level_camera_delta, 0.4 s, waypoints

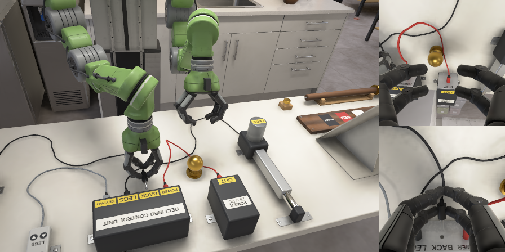R -89 573 522, 1 100 -3, 96 0 29, 0, tips 19 -2 146, 18 7 147, -18 12 146, -18 -13 146. L 64 480 623, 6 95 -31, 96 4 29, 40, tips 18 28 131, 18 -28 131, -18 -28 131, -18 28 131. Base. Camera 630, 4 62 78, 100 -7 0

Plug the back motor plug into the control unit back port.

R500500498500500500501t499527482i500459471m500463476r500537477 L499499501500500501499t500500500i500500500m500500500r500500500 B500500500
